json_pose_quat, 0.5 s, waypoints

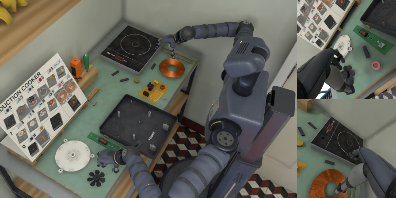R 449 -429 964, 0 0 -100, 94 -34 0, 96, tips 15 -12 123, 21 106 124, 4 106 125, -13 107 122, -28 104 102. L 499 308 895, 8 20 -98, -95 32 -1, 34, tips 16 -12 115, 15 -78 110, 6 -44 75, -10 -40 66, -21 -39 59. Base. Camera 222 911 2253, 13 -60 -79, -95 -31 8
{"right": {"position": [0.449, -0.429, 0.964], "rotation": [0.001, 0.819, 0.574, 0.000], "gripper": 0.096, "thumb": [0.015, -0.012, 0.123], "index": [0.021, 0.106, 0.124], "middle": [0.004, 0.106, 0.125], "ring": [-0.013, 0.107, 0.122], "little": [-0.028, 0.104, 0.102]}, "left": {"position": [0.499, 0.308, 0.895], "rotation": [0.091, -0.579, 0.808, 0.060], "gripper": 0.034, "thumb": [0.016, -0.012, 0.115], "index": [0.015, -0.078, 0.110], "middle": [0.006, -0.044, 0.075], "ring": [-0.010, -0.040, 0.066], "little": [-0.021, -0.039, 0.059]}, "base": [0.000, 0.000, 0.000]}

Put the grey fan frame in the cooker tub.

{"left": {"position": [0.531, 0.354, 0.878], "rotation": [0.008, -0.613, 0.790, 0.004], "gripper": 0.024, "thumb": [0.016, -0.020, 0.106], "index": [0.017, -0.071, 0.106], "middle": [0.006, -0.044, 0.074]}}
